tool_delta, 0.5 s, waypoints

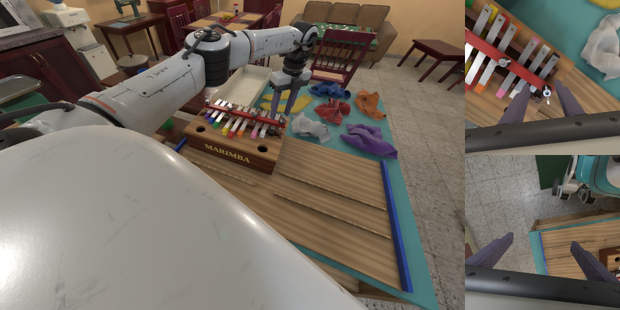R 393 85 -114, 0 100 0, -74 0 67, 128. L 193 392 523, 0 100 0, 94 0 35, 56. Base. Head 42 52. Camera 581, 0 78 62, 100 0 0

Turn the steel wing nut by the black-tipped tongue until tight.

R500500500 L456466500500500496500 E499500
